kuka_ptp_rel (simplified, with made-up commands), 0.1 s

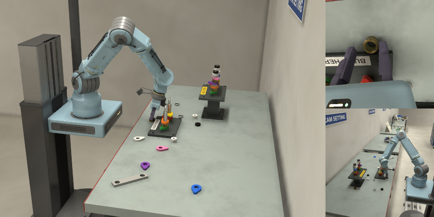R joints 39 42 52 128 -58 58 22, 401 -4 33, -26 -3 -97, -14 99 0, 41. Torso joints 511. Base. Camera 790 -1773 783, -17 91 -37, 98 20 2

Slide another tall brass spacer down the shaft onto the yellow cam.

PTP_REL {A1 -0.17, A2 0.25, A3 -0.29, A4 -0.02, A5 -0.23, A6 -0.22, A7 0.22}
